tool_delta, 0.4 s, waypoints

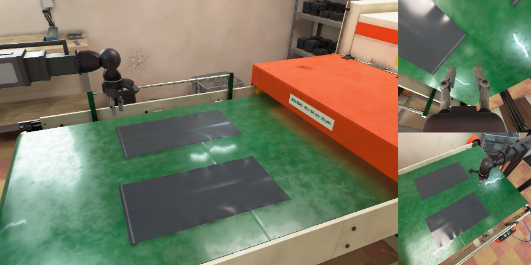R -304 496 1004, 0 100 0, -40 0 -92, 30. Camera 1530, 0 51 86, 100 0 0

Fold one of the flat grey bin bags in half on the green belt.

R500500548
